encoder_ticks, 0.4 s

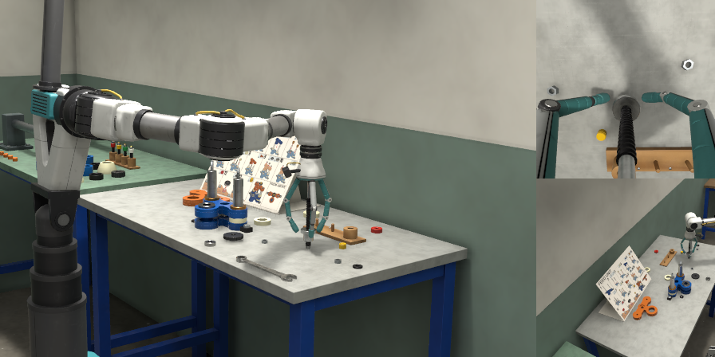R joints 88 73 -85 105 87 -89 -28, 545 -459 53, 0 0 -100, 49 87 0, 57, tips 0 -35 200, 31 18 199, -30 17 200. Torso joints 285. Base. Camera -815 -2115 644, 58 79 -21, 81 -59 1
3049,2878,1080,3248,3038,1037,1730,57,0,-35,200,31,18,199,-30,17,200,285,0,0,2048

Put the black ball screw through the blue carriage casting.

3048,2879,1080,3249,3037,1039,1730,44,0,-26,200,24,14,199,-22,13,200,285,0,0,2048
